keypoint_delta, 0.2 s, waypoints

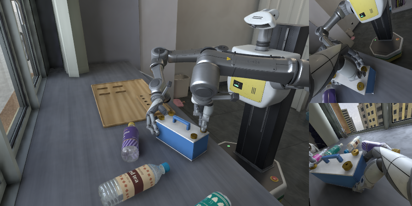R 49 481 755, 53 58 -63, -76 0 -65, 85, tips 10 0 134, 26 105 137, 8 98 136, -11 46 60. L 179 400 644, 1 100 -1, -20 -1 -98, 20, tips 16 -33 134, 26 -69 136, 6 -69 135, -11 -46 62. Base. Camera 521, 0 43 90, 100 0 0

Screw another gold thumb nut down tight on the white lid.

R500499499489501493513501511t493532499i499494501m499480497r500499501 L502500500535499502464500497t499503500i500497500m501497500r500502509 B500500500
